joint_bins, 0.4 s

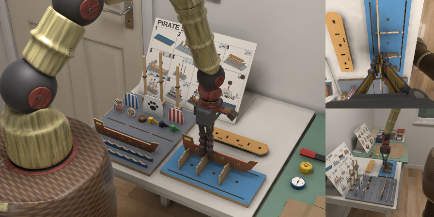R joints 12 41 31 89 0 19 -114, 564 -115 64, -1 0 -100, -98 -21 1, 3. Torso joints 407. Base. Camera -508 -922 1207, 59 55 -59, 67 -74 -2

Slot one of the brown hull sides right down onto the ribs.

128 131 128 126 128 128 128 0 128 128 128 128
